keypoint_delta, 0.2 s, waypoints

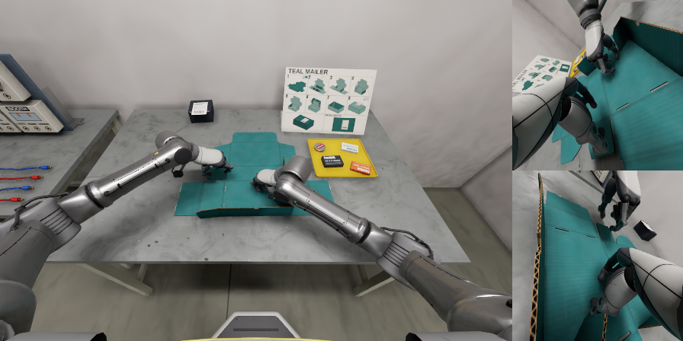R 31 667 455, 1 100 0, -78 1 63, 24, tips 15 21 120, 18 74 120, 7 47 78, -11 44 70. L -149 619 521, 3 98 19, -98 7 -20, 27, tips 15 -21 122, 17 -81 124, 6 -47 80, -11 -43 71. Base. Head 0 49. Camera 670, 0 75 66, 100 0 0

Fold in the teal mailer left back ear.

R501518499504499498497499504t500501503i499506503m500500500r500500500 L481499530508504468517501471t500501500i500499500m500500500 B500500500 E500500
